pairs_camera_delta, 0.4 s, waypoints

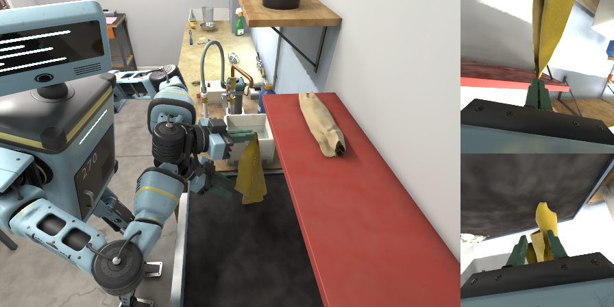R -7 109 835, 81 46 36, 5 -66 75, 40. L 48 -47 679, 90 -10 43, -40 -62 68, 2. Base. Camera 746, 0 -74 -67

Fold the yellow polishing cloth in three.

R: position x=+24 y=+1 z=+3 rotation rx=+0.0 ry=+0.4 rz=+0.3 | L: position x=+0 y=+0 z=-1 rotation rx=+0.0 ry=+0.0 rz=-0.1 grip=-2 | base forward=+0 left=+0 turn_left=+0.0
